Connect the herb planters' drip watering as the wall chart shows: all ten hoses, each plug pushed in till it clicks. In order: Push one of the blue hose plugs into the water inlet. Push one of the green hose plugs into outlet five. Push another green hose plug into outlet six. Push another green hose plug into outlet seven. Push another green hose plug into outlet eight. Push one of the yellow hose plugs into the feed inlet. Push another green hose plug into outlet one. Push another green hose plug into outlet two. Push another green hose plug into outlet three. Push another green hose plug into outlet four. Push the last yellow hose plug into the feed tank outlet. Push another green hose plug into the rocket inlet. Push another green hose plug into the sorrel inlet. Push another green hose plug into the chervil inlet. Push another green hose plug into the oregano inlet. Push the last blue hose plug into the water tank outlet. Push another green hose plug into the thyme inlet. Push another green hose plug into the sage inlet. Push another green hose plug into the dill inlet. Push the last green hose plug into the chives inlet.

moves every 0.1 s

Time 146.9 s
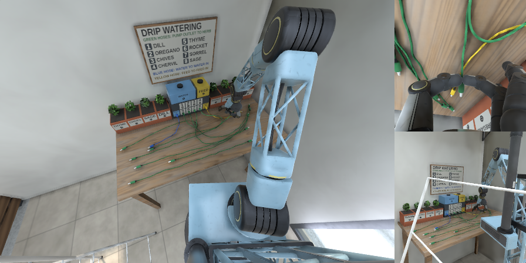C554 R568693429509598518432493573000t500492657i530599674m500514659r470595676e559534344 E498554

Ri500495503m500495498r500498501
hold
hold
R500487497500499500500
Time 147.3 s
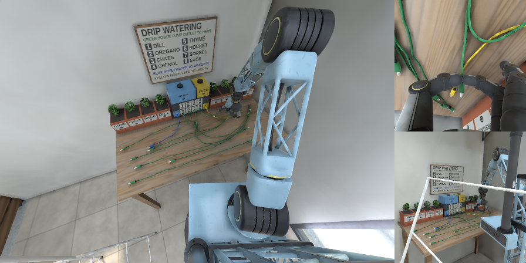C554 R568693429509598518432493573000t500492657i530595676m500514659r470594677e559535344 E498554

R499472493500497500500
R494454487500492500500t500504498m500494497
R486447482500486501500
R473448479499481501500t500505497m500493496r500501500
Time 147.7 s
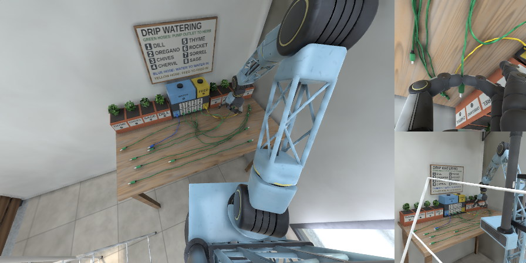C554 R564675423506598519422493562000t500492657i530595676m500514659r470594677e561525331 E498554

R461457477498479501500t500506497m500491496
R448472479498478501500t500507496m500489494
R440485480498477502500m500488494
R436497483498475502500t500508495m500486493
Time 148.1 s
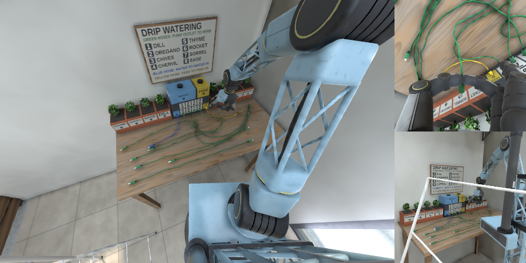C554 R542664415499598518407493535000t500493657i530595676m500514659r470595677e559517319 E498554

R436504486498475502500
R435511490498475502500t500509495m500486492
R435515492498475502500
R436519496498476501500
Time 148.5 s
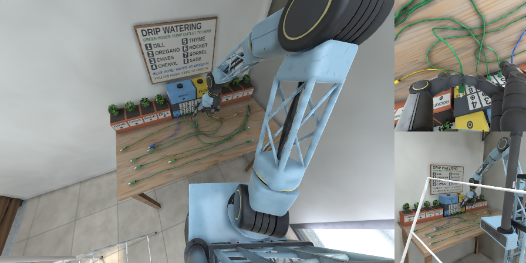C554 R516669411492599514400492500000t500493658i530595676m500514660r470595677e556519323 E498554

R437521499498477501500
R438523503498478501500
R440523508498480501500
R444523515499483501500
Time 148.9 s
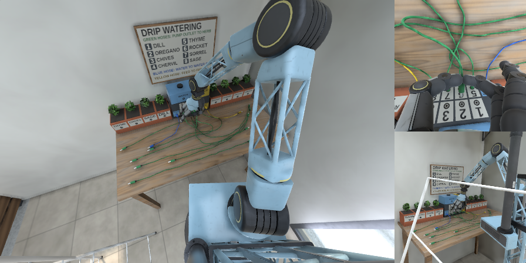C554 R490678413488599507405491471000t500493658i530595676m500514660r470595677e550529338 E498554

R451521519499488501500
R466515518500493501500
R480508514
R492503508
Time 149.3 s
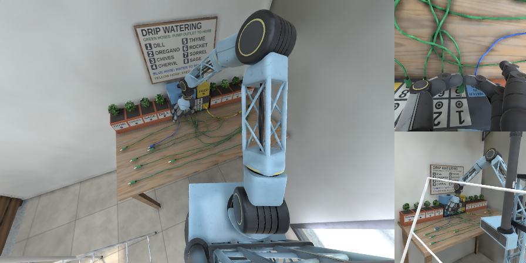C554 R477684420487599506408490462000t500493658i530595676m500514660r470595677e544539349 E498554

Rt500508495i500499500m500488493r500499500
Rt500505497m500492496
Rt500504498m500493497r500499500
hold
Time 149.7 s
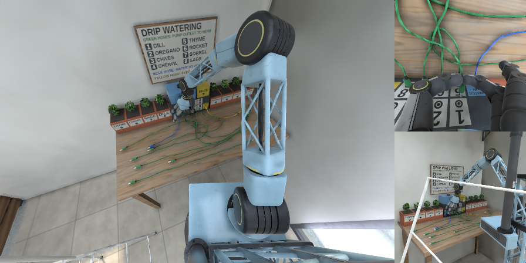C554 R477684420487599506408490462000t500493658i530594676m500514660r470594677e544539349 E498554

hold
hold
hold
hold
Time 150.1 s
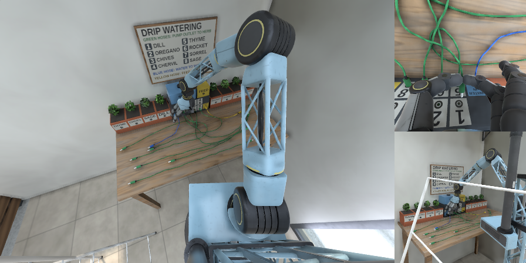C554 R477684420487599506408490462000t500493658i530594676m500514660r470594677e544539349 E498554

hold
hold
R500499501
R500498502499501500500
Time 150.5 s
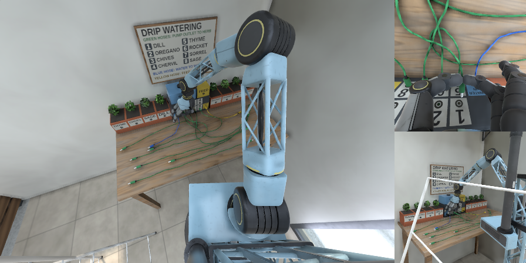C554 R477684420487599506408490462000t500493658i530594676m500514660r470594677e544539349 E498554

R500497504498501499500
R500497505498501499500
R499497505498501499500
R500496505
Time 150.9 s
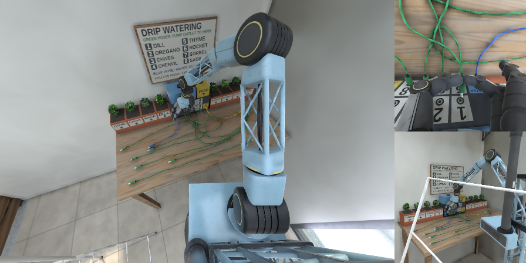C554 R477683422488599503407490464000t500493658i530594676m500514660r470594677e543540351 E498554

R500496505499501499500
R499498505
R498500505
R498500506
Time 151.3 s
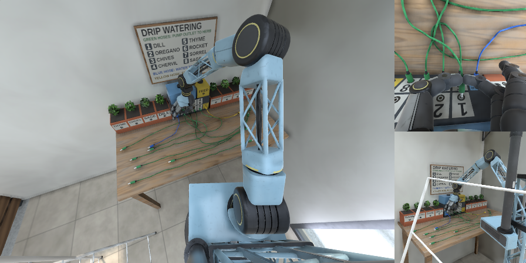C554 R477682424489599503407491465000t500493658i530594676m500514660r470594677e543541351 E498554

R498499505501499501500
R498497503502498501500
R498495503503497502500t500505497i500501500m500492496r500501500
R498493503504496502500t500506496m500490495
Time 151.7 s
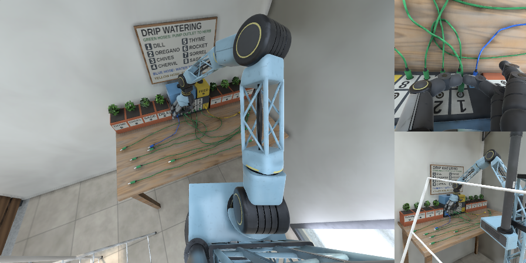C554 R476681425487599505408490462000t500493658i530595676m500514660r470594677e543541352 E498554

R498494504504496502500t500508495m500488493
R497494505504496502500t500509494m500487492
R496496506504496502500t500510493m500485491
R496497506503497501500
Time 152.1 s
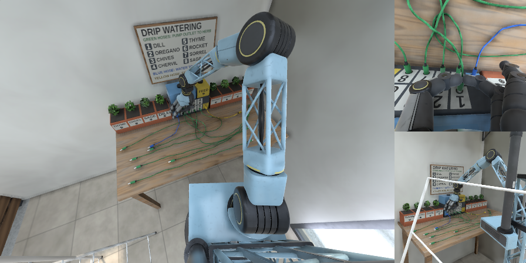C554 R476680426485598509411490456000t500492659i530595676m500514660r470595677e545540350 E498554

R496496508503498501500
R495497509
R495497510
R494496512
